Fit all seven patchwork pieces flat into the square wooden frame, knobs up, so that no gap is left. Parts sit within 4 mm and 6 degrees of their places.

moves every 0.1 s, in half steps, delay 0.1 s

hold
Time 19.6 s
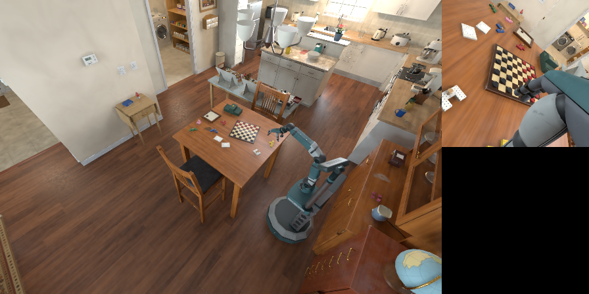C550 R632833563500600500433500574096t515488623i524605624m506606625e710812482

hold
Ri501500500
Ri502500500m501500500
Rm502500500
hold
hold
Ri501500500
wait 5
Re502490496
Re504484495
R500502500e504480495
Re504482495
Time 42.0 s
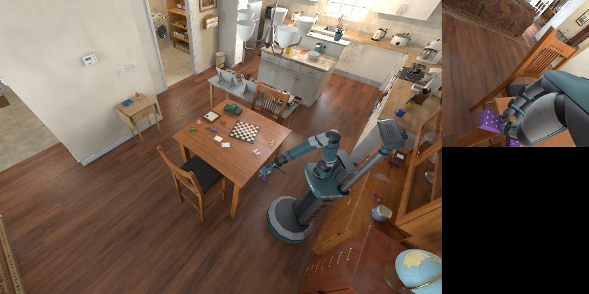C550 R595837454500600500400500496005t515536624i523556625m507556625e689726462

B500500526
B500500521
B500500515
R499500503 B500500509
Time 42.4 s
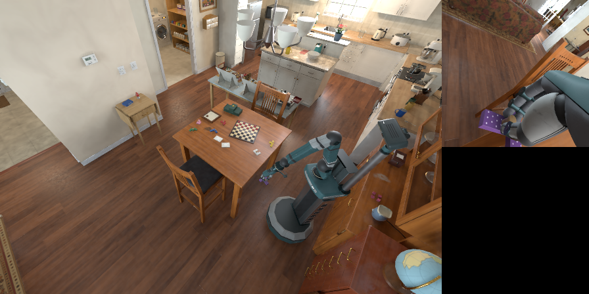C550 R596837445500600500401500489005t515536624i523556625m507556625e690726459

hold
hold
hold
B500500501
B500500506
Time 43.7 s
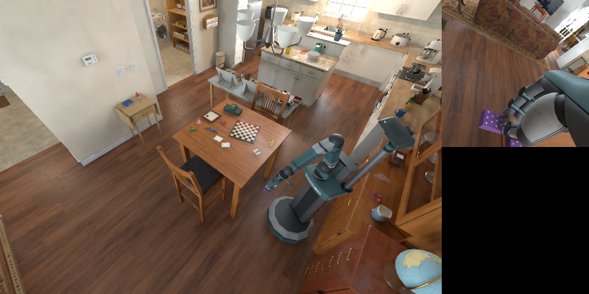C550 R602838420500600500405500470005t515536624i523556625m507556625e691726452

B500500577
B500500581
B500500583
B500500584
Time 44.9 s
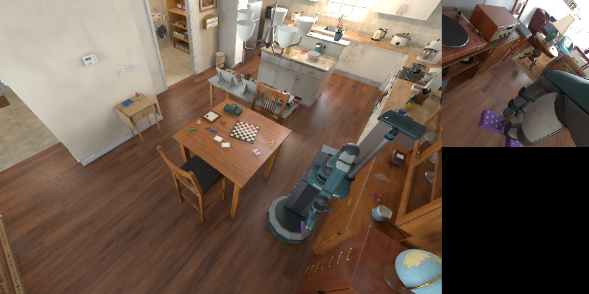C550 R657838351500600500444500417005t515536624i523556625m507556625e706726432

B500500543
R498498501 B500500533
B500500524
B500500514
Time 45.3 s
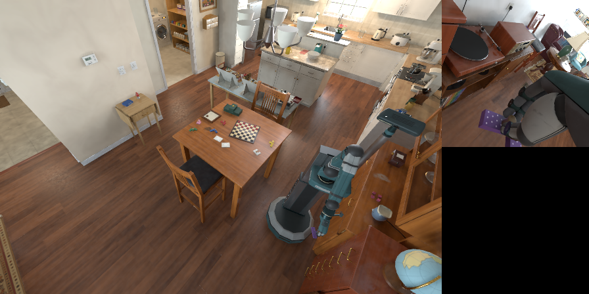C550 R672837343500600500456500410005t515536624i523556625m507556625e711726429

R498500501
B503500499
B507500495
B511500493
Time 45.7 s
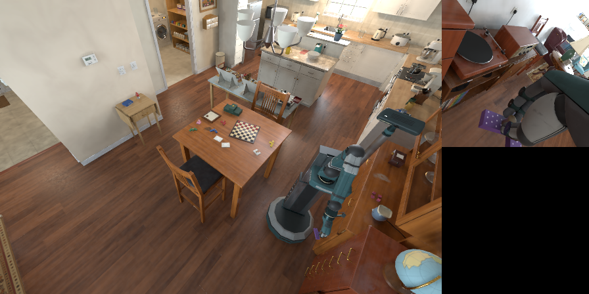C550 R675837341500600500458500409005t515536624i523556625m507556625e712726429

B515500491
B519500489
B523500487
B526500485
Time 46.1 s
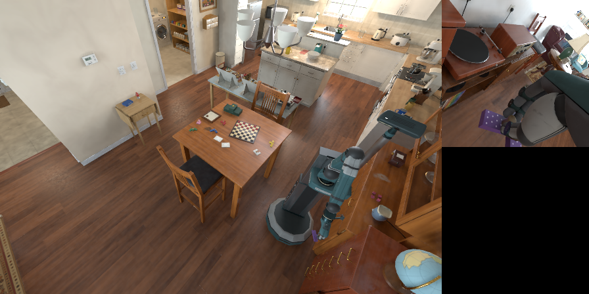C550 R670837337500600500456500410005t515536624i523556625m507556625e708726424

B530499483
B534499480
B539499480
B542499479
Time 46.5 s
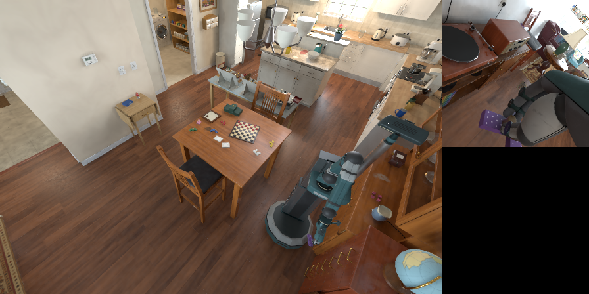C550 R658837329500600500451500413005t515536624i523556625m507556625e701726414

B545499476
R497500499 B548499474
B552499472
B555498470
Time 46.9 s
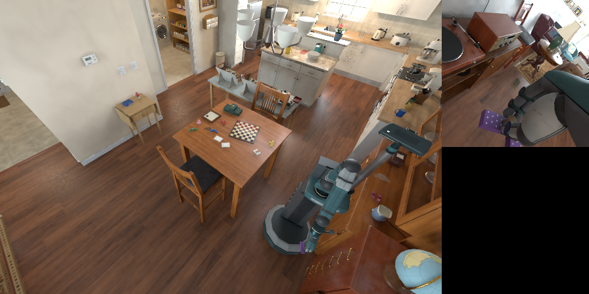C550 R641837317500600500445500416005t515536624i523556625m507556625e690726399

B557498468
B560498468
B563498468
B565498465
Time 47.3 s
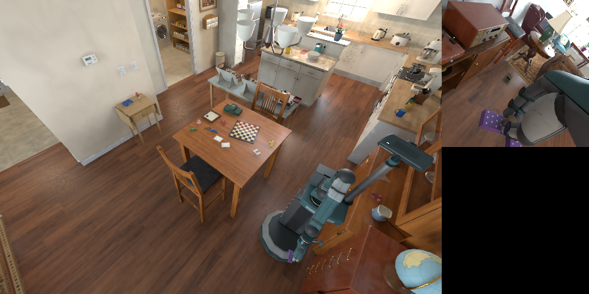C550 R618837304500600500438500422005t515536624i523556625m507556625e674726381

B567498464
B570497462
B572497461
B573497461
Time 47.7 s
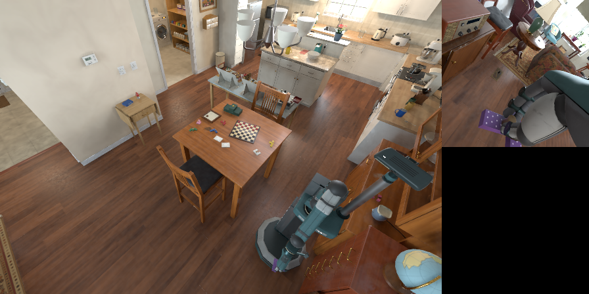C550 R589837292500600500430500429005t515536624i523556625m507556625e653726362

B574497461
B576497460
B577497459
B578497459
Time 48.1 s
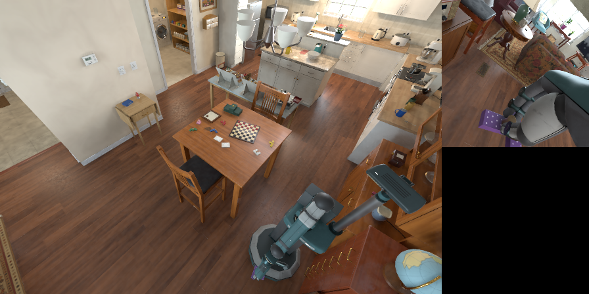C550 R556837281500600500422500437005t515536624i523556625m507556625e628726343

B578497458
B579497458
B579497457
B580496457
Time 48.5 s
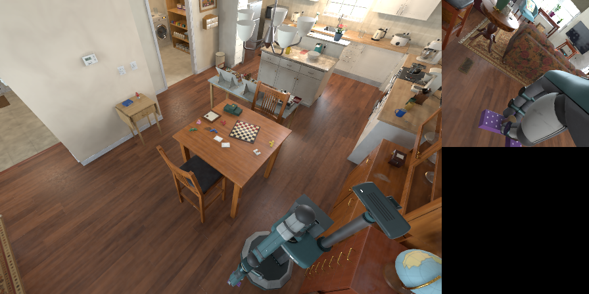C550 R520837274500600500415500448005t515536624i523556625m507556625e599726327

B579496457
B579497459
B578497460
B577497458
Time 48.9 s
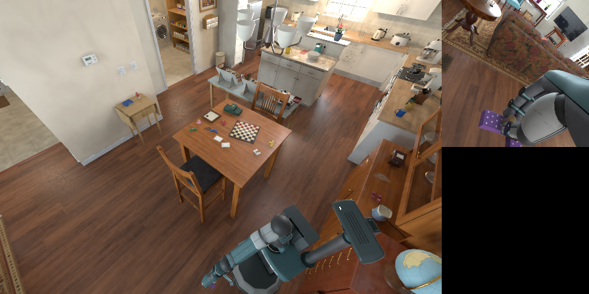C550 R483837272500600500409500459005t515536624i523556625m507556625e568726315

B576496458
B576497460
B574497462
B573497462
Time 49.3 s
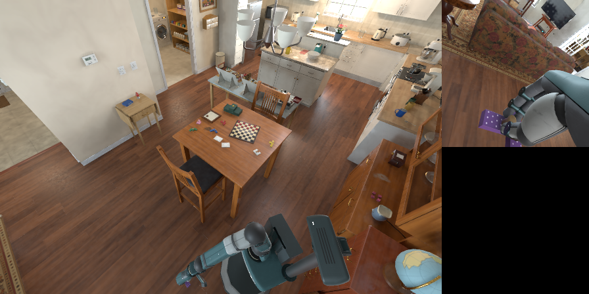C550 R447837275500600500404500470005t515536624i523556625m507556625e537726307

B570497462
B569497464
R501500502 B566497465
B564497467
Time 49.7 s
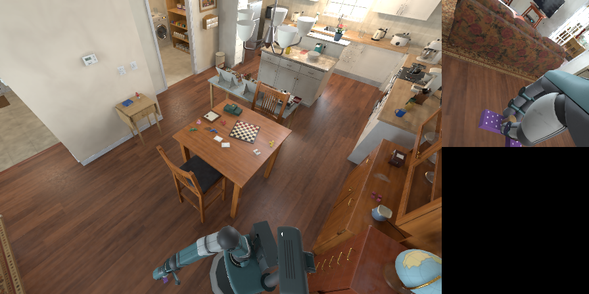C550 R414837281500600500402500481005t515536624i523556625m507556625e507726303

B562498469
B559498471
B556498472
B553498473
